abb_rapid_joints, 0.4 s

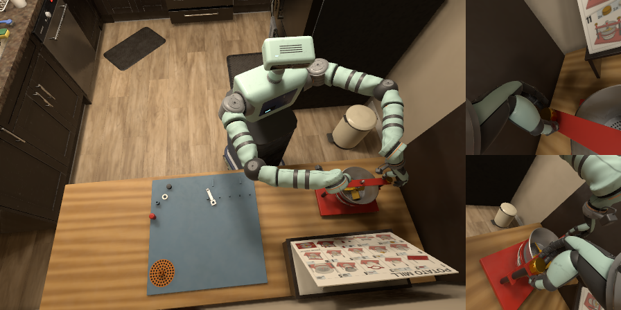R joints 94 33 -54 67 129 -90 -5, 565 15 210, 0 -1 -100, 10 100 -1, 34, tips 12 16 104, 18 63 105, 3 62 105. L joints 105 54 -83 76 99 -97 108, 658 224 208, 0 -1 -100, -85 -53 1, 36, tips 12 -14 105, 18 -63 106, 3 -63 106. Torso joints 228. Base. Camera 665 -517 1207, -38 19 -90, 46 89 -1
T_ROB_R: MoveAbsJ [93.8,33.0,-53.8,67.3,128.7,-90.4,-5.1], vmax, fine, tool0;
T_ROB_R: g_MoveTo 33.9;
T_ROB_R: Set_thumb [12.0,15.8,104.0];
T_ROB_R: Set_index [18.0,62.5,105.2];
T_ROB_R: Set_middle [3.3,62.0,105.0];
T_ROB_L: MoveAbsJ [104.8,53.7,-83.1,75.6,99.2,-97.5,107.7], vmax, fine, tool0;
T_ROB_L: g_MoveTo 36.0;
T_ROB_L: Set_thumb [12.0,-14.1,104.8];
T_ROB_L: Set_index [17.8,-62.8,105.7];
T_ROB_L: Set_middle [3.3,-62.6,105.6];
Set_torso [228.0];
Set_base [0.0,0.0,0.0];

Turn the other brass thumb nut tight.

T_ROB_R: MoveAbsJ [98.4,21.5,-49.7,41.7,148.1,-116.7,-31.0], vmax, fine, tool0;
T_ROB_R: g_MoveTo 33.6;
T_ROB_R: Set_thumb [12.2,15.0,104.0];
T_ROB_R: Set_index [18.1,62.6,105.2];
T_ROB_R: Set_middle [3.4,61.5,104.4];
T_ROB_L: MoveAbsJ [111.3,35.0,-95.2,46.9,123.3,-125.2,150.5], vmax, fine, tool0;
T_ROB_L: g_MoveTo 31.7;
T_ROB_L: Set_thumb [13.4,-18.0,104.3];
T_ROB_L: Set_index [17.8,-62.6,105.2];
T_ROB_L: Set_middle [3.3,-62.7,105.5];
